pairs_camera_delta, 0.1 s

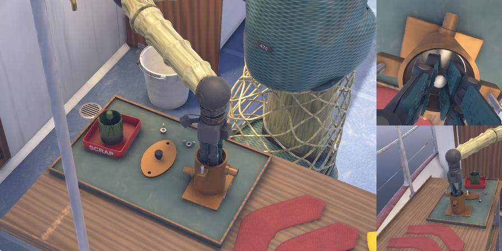R 62 83 1719, 0 71 71, 40 -65 65, 13. Camera 2259, 1 -70 -71

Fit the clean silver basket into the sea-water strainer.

position x=+0 y=+1 z=+1 rotation rx=+0.1 ry=+0.0 rz=+0.0 grip=+11
